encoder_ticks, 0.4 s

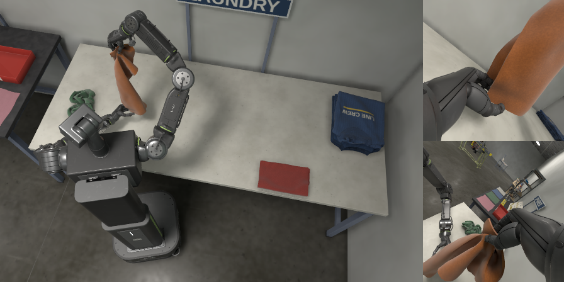R joints 128 34 -92 72 138 -81 -30, 501 -88 1362, 2 8 -100, 21 97 8, 0, tips 17 34 104, 13 49 106, 3 46 104, -11 41 102, -23 42 92. L joints 31 32 -68 97 28 6 101, 462 -72 940, -12 -99 -3, -99 12 0, 35, tips 13 -17 104, 18 -64 105, 3 -64 105, -11 -65 102, -23 -66 91. Torso joints 765. Base. Camera -549 -325 2467, 44 -9 -89, -15 -99 2
3501,2435,997,2872,3619,1130,1702,0,17,34,104,13,49,106,3,46,104,-11,41,102,-23,42,92,2402,2411,1274,3155,2371,2119,3199,35,13,-17,104,18,-64,105,3,-64,105,-11,-65,102,-23,-66,91,765,0,0,2048

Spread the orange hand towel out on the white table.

3501,2434,997,2872,3619,1130,1702,0,16,60,90,17,31,98,4,39,101,-11,42,102,-23,42,92,2390,2393,1283,3152,2366,2107,3188,36,13,-15,104,18,-63,105,3,-64,104,-11,-64,102,-23,-66,91,765,0,0,2048
